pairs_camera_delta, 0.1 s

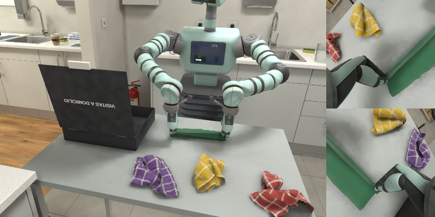R 46 101 1093, 4 53 85, -8 85 -53, 0, tips 12 35 106, 14 45 106, 5 38 53. L 261 111 1077, 4 53 85, 7 -85 53, 0, tips 13 -31 105, 15 -42 105, 5 -38 53. Base. Camera 598, 1 -90 -43

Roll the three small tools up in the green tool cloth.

R: position x=-1 y=+11 z=+0 rotation rx=+1.6 ry=+0.0 rz=+0.1 grip=+1 thumb thumb_x=+2 thumb_y=+21 thumb_z=-8 index index_x=+4 index_y=-19 index_z=-8 middle middle_x=+0 middle_y=+0 middle_z=+0 | L: position x=+0 y=+10 z=+0 rotation rx=+1.6 ry=+0.0 rz=+0.1 grip=+1 thumb thumb_x=+1 thumb_y=-18 thumb_z=-7 index index_x=+2 index_y=+16 index_z=-7 middle middle_x=+0 middle_y=+0 middle_z=+0 | base forward=+0 left=+0 turn_left=+0.0
